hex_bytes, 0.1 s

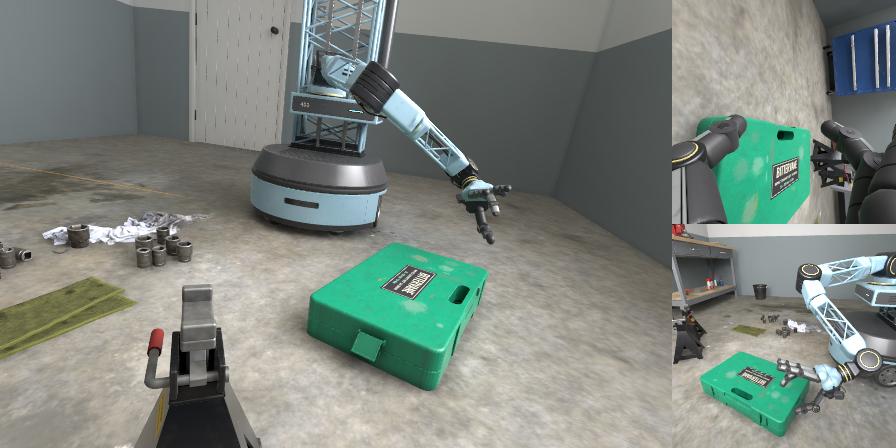R 513 294 1092, 12 41 -90, -26 -86 -43, 90, tips 0 -58 176, 30 125 157, 0 56 178, -30 124 158. Camera 528, 4 31 95, 99 -12 0

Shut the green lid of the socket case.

8027FE7F4800800800672800800800800800800800800800800800800
